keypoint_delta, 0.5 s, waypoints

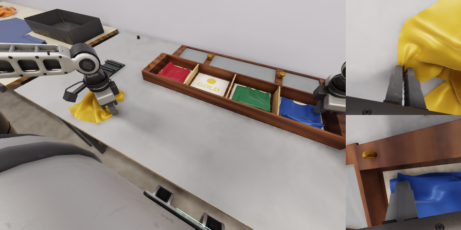R 526 375 321, 34 93 17, -38 30 -87, 0. L -225 395 330, 0 100 0, -54 0 84, 5. Base. Head 28 52. Camera 408, 0 79 62, 100 0 0

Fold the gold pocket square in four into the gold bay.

R469443477496502495496501495 L499500500503501495498501504 B500500500
